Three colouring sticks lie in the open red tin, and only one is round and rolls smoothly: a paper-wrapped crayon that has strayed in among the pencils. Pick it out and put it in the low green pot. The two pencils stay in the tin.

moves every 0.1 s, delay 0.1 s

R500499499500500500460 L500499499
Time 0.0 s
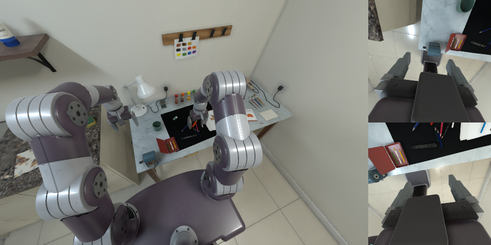C553 R524662365500600500594500535094e530554318 L426641347500600500594500535094e438548288

R493503499500500500460
R482509500500500500460
R470515500500500500460
R462521501500500500460
R458525500
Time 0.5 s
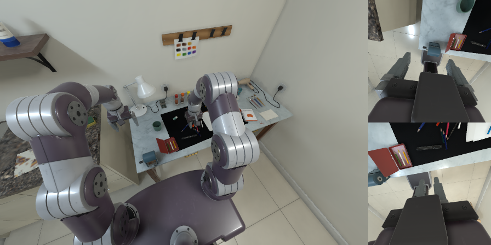C553 R515667366501600499594500535012e527556320 L426641347500600500594500535094e438549289

R457526501501499501500
R458528501
R460529500501499501500
R461532500501498501500
R463534501
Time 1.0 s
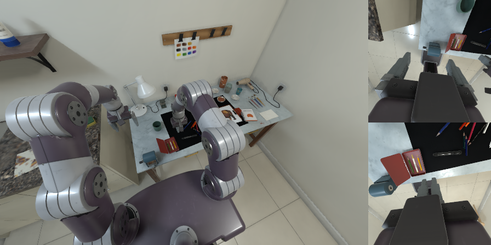C553 R494682367501600500593499536013e513568327 L426641347500600500594500535094e438548288

R466537501
R470539501500499501500
R475540500
R481540500501499501500
R489535500
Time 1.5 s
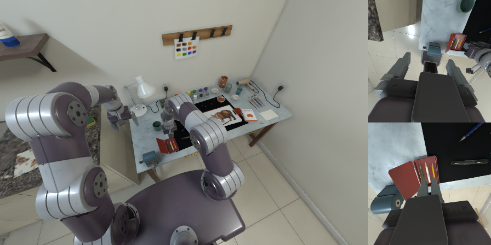C553 R478702367501600499592499538013e500586333 L426641347500600500594500535094e438548288

R495528499
R498517499
hold
hold
R501499500
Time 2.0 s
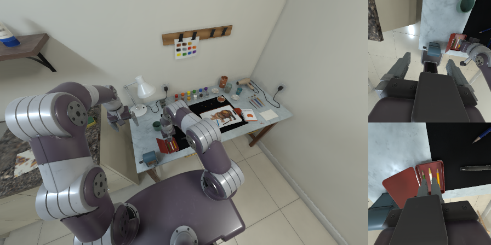C553 R476713367500600500592500539013e497597335 L426641347500600500594500535094e438548288

hold
R501507499
R502517498
R503525498
R502527499
R501523499
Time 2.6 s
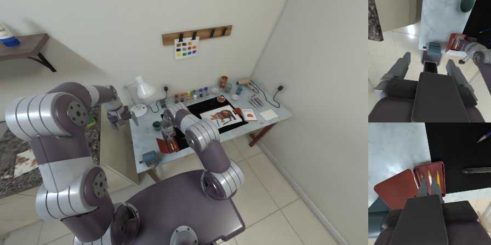C553 R476719367500600500592500539013e496603336 L426641347500600500594500535094e438548288

R501515499
R500507499
R500502499
hold
hold
